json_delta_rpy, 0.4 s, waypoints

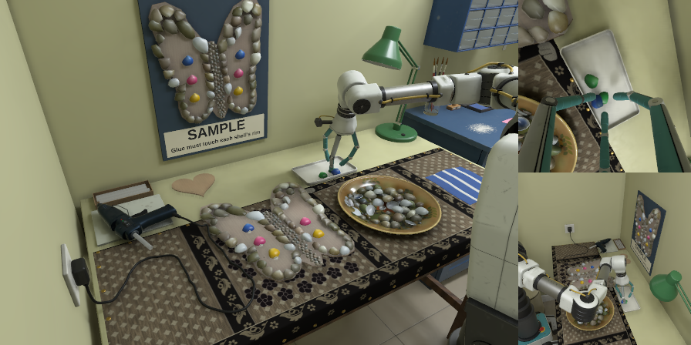R 609 -360 40, 18 -11 -98, 35 -92 17, 39, tips 0 -26 199, 22 13 199, -22 13 199. Base. Camera 2 546 645, 63 -58 -52, -68 -74 0

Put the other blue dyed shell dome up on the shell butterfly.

{"arm": {"position": {"x": -0.1, "y": 0.7, "z": -20.8}, "rotation": {"roll": 0.1, "pitch": 0.1, "yaw": 0.8}, "grip": 0.23, "thumb": {"thumb_x": 0.0, "thumb_y": -0.2, "thumb_z": 0.0}, "index": {"index_x": 0.3, "index_y": 0.1, "index_z": -0.1}, "middle": {"middle_x": -0.3, "middle_y": 0.1, "middle_z": -0.1}}, "base": {"forward": 0.0, "left": -0.1, "turn_left": 0.0}}
